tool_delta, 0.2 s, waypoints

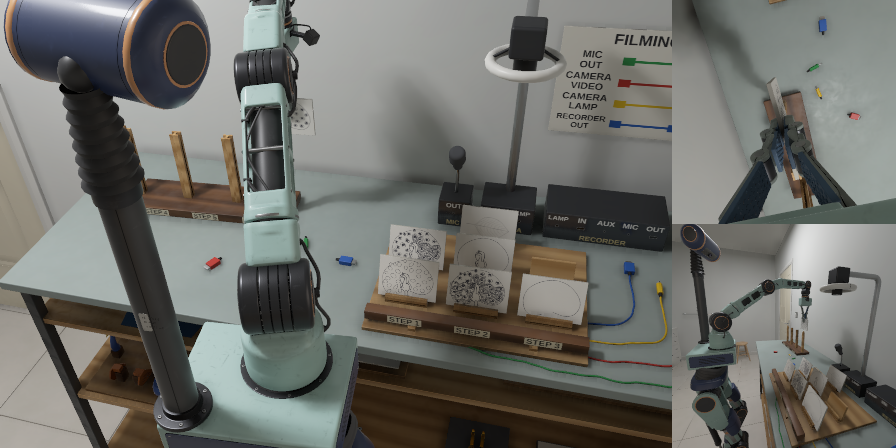R -149 697 1364, 1 100 1, -22 1 -98, 4. Base. Camera 1021, -3 61 79, 100 5 0

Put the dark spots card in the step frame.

R500500500500500500496 B502513500
